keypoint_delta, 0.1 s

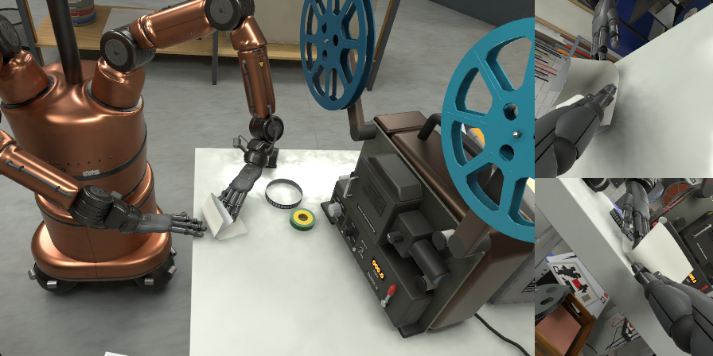R -144 856 665, 33 94 4, 93 -33 14, 25, tips 47 87 62, 23 120 81, 4 129 85, -15 122 82. L 21 837 781, 7 99 -15, 48 10 87, 25, tips 47 -87 63, 23 -120 82, 3 -129 85, -15 -121 82. Camera 1579, 7 68 73, 99 -11 0

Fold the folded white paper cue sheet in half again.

R501500505504499499496502496t500500500i500500500m500500500r500500499 L500505499495497494509502520t501500500i502502503m500508509r500500500
